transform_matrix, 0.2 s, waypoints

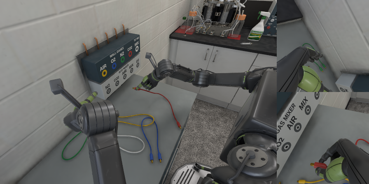R 581 18 170, 47 62 -63, 36 -79 -50, 4, tips 16 33 125, 16 58 126, 7 45 63, -11 43 56, -22 42 51. L 533 360 342, 69 -62 -37, -37 -74 56, 96, tips 15 12 123, 21 -106 124, 4 -106 125, -13 -107 122, -28 -104 102. Base. Camera 158 482 694, 51 -55 -66, -76 -65 -4
right matrix: 0.806 0.357 0.472 0.581 -0.013 -0.787 0.617 0.018 0.592 -0.503 -0.629 0.170; gripper: 0.004; thumb: 0.016 0.033 0.125; index: 0.016 0.058 0.126; middle: 0.007 0.045 0.063; ring: -0.011 0.043 0.056; little: -0.022 0.042 0.051
left matrix: 0.621 -0.373 0.689 0.533 0.246 -0.742 -0.623 0.360 0.744 0.557 -0.370 0.342; gripper: 0.096; thumb: 0.015 0.012 0.123; index: 0.021 -0.106 0.124; middle: 0.004 -0.106 0.125; ring: -0.013 -0.107 0.122; little: -0.028 -0.104 0.102
base: 0.000 0.000 0.000

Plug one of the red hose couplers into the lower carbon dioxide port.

right matrix: 0.804 0.225 0.550 0.596 -0.161 -0.809 0.566 0.025 0.572 -0.544 -0.614 0.173; gripper: 0.000; thumb: 0.017 0.049 0.120; index: 0.019 0.042 0.120; little: -0.021 0.041 0.051
left matrix: 0.621 -0.374 0.689 0.533 0.245 -0.742 -0.623 0.360 0.745 0.556 -0.369 0.342
